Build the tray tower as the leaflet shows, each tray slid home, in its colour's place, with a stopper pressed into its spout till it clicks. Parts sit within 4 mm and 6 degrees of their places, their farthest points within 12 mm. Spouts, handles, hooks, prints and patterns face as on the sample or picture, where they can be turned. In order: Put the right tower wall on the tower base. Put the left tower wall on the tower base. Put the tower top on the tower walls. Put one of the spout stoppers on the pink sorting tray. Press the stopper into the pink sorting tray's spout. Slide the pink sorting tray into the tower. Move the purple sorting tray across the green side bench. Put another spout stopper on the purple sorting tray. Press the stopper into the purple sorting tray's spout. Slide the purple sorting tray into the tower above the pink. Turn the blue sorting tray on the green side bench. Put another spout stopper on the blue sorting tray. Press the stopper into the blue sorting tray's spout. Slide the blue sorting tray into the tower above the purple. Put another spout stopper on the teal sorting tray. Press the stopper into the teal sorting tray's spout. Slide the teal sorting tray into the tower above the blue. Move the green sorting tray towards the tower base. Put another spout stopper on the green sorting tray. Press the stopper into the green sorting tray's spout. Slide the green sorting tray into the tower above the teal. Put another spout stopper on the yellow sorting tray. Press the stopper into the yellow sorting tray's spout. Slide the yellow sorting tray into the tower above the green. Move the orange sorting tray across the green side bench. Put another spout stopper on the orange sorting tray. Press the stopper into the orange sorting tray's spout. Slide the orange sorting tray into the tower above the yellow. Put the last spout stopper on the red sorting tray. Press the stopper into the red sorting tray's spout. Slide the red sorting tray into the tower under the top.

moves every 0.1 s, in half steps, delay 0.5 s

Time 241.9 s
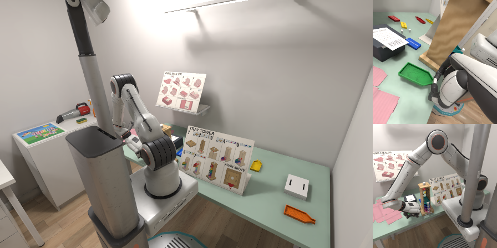C525 R415678504509598516589500454003t524549654i526583656m509564589r486560580l469559572e425541448

R507452410501508498500
R516454414501512498500
R528454418499516497500
R543466435499518497500
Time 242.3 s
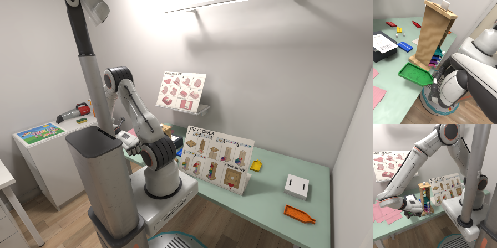C525 R409664489509598518590500456003t524549654i526583656m509564589r486560580l469559572e429531435

R559482454499518497500
R562498473498518499500
R549508486498514499500
R532508494
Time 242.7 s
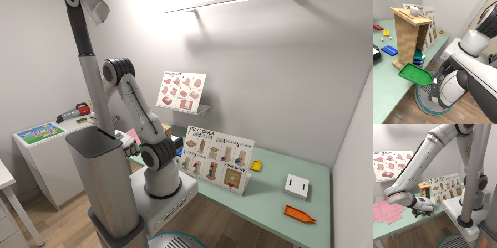C525 R411653470510598519587501450003t524549654i526583656m509564589r486560580l469559572e437522423

R517504496498504499500
hold
hold
hold
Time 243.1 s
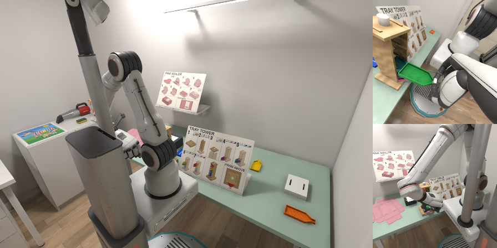C525 R422650461513597518580500440003t524549654i526583656m509564589r486560580l469559572e445519418

hold
hold
R502498501
hold
